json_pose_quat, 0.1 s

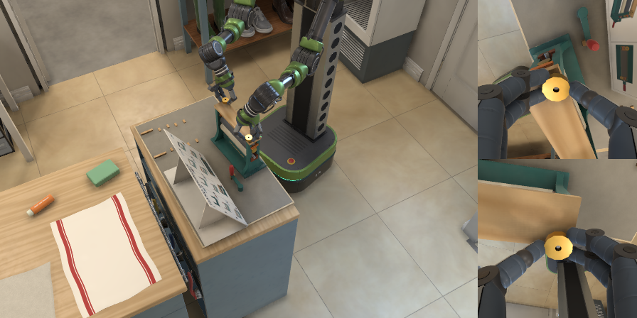R 629 121 1106, 0 -2 -100, 7 -100 2, 20, tips 0 -20 144, 12 18 146, -12 17 146. L 706 342 1108, -1 1 -100, 82 -57 -1, 19, tips 0 19 144, 12 -17 146, -12 -18 146. Base. Camera 1570 1249 2571, -41 -46 -79, -73 68 -2
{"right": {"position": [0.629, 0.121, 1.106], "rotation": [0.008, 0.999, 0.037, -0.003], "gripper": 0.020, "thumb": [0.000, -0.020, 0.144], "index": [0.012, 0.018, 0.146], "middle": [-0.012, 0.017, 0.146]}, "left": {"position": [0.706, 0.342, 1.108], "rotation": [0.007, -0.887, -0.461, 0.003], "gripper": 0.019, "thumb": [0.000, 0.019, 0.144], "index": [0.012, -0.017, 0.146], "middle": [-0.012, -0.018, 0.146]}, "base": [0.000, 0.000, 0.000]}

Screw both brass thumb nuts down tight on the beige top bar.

{"right": {"position": [0.630, 0.122, 1.108], "rotation": [0.003, 0.956, -0.295, -0.003], "gripper": 0.005, "thumb": [0.000, -0.007, 0.140], "index": [0.012, 0.007, 0.142], "middle": [-0.012, 0.007, 0.143]}, "left": {"position": [0.705, 0.341, 1.107], "rotation": [0.001, -0.990, -0.139, 0.003], "gripper": 0.005, "thumb": [0.000, 0.003, 0.138], "index": [0.012, -0.005, 0.142], "middle": [-0.012, -0.006, 0.142]}}
